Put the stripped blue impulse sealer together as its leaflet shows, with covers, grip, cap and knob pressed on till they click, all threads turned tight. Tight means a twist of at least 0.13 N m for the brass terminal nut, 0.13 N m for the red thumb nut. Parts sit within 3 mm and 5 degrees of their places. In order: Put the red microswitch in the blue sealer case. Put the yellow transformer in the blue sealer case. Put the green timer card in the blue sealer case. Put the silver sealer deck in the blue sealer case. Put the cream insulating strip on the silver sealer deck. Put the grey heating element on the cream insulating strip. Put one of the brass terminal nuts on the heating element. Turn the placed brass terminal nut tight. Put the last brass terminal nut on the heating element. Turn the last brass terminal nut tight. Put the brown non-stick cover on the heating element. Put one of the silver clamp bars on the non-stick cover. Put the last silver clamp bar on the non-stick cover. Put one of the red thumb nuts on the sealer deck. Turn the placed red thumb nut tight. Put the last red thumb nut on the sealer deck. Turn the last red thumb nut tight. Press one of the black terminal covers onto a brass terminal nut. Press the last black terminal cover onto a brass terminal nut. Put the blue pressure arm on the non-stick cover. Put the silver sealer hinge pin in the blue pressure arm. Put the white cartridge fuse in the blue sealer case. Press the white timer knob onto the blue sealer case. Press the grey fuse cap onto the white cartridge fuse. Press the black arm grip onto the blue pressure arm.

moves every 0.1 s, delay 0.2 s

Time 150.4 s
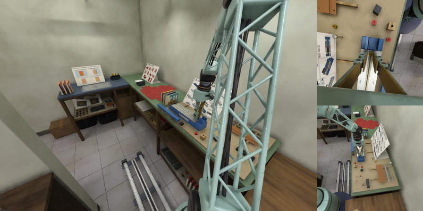C532 R577635428500600499415499447023e557466348

R509499482
R512499486
R508499498
R500499511
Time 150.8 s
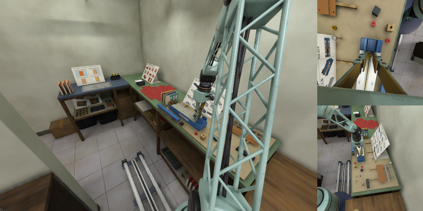C532 R578635424500600500416500446023e556465347

R491500518
R489500514
R491500502
R500500488
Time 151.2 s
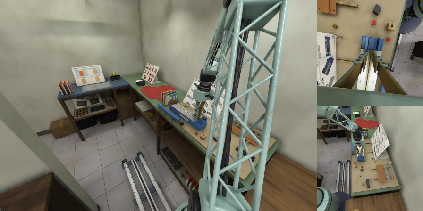C532 R578635427499600500415499447023e557466348

R508500482
R512500486
R508500497
R500500512
